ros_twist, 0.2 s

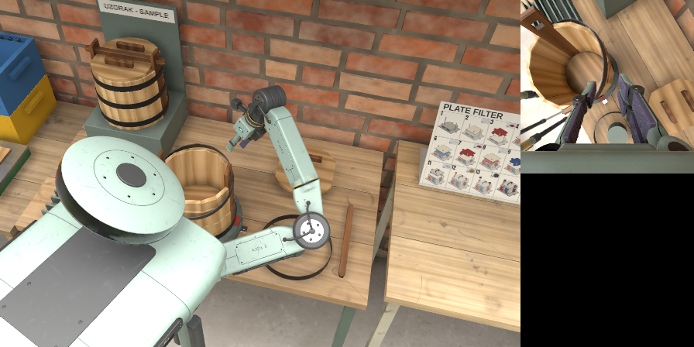R 643 106 319, -2 43 -90, 98 -16 -10, 36. Base. Camera -245 -530 1423, 56 35 -75, 55 -83 3

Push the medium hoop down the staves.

twist: {linear: {x: 0.011, y: -0.177, z: 0.008}, angular: {x: 0.96, y: 0.81, z: -0.56}}
gripper: {position: 0.036}
cmd_vel: {linear: {x: 0.000, y: 0.000}, angular: {z: 0.00}}
